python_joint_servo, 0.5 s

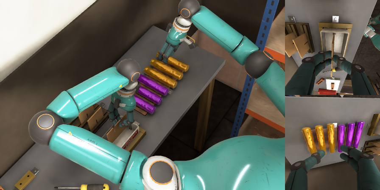R joints 107 19 -33 56 67 -102 -79, 618 59 149, 3 30 -95, -64 74 22, 38, tips 0 -28 145, 12 27 147, -12 27 147. L joints 118 85 -82 124 -76 101 -76, 391 295 121, -14 26 -95, -77 -63 -5, 0, tips 0 8 145, 12 -8 146, -12 -8 146. Torso joints 385. Base. Camera -278 298 1190, 58 -8 -81, -22 -97 -6
right.servo_j([1.870, 0.334, -0.571, 0.970, 1.166, -1.781, -1.372])
right.gripper.move(0.038)
right.move_thumb(0.000, -0.028, 0.145)
right.move_index(0.012, 0.027, 0.147)
right.move_middle(-0.012, 0.027, 0.147)
left.servo_j([2.053, 1.491, -1.434, 2.169, -1.322, 1.765, -1.329])
left.gripper.move(0.000)
left.move_thumb(0.000, 0.008, 0.145)
left.move_index(0.012, -0.008, 0.146)
left.move_middle(-0.012, -0.008, 0.146)
torso.move(0.385)
base.move(0.000, 0.000, 0.000)

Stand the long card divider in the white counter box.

right.gripper.move(0.037)
right.move_index(0.012, 0.027, 0.146)
right.move_middle(-0.012, 0.027, 0.146)
left.servo_j([2.034, 1.513, -1.432, 2.195, -1.345, 1.730, -1.328])
left.move_thumb(0.000, 0.002, 0.141)
left.move_index(0.012, -0.002, 0.144)
left.move_middle(-0.012, -0.001, 0.144)
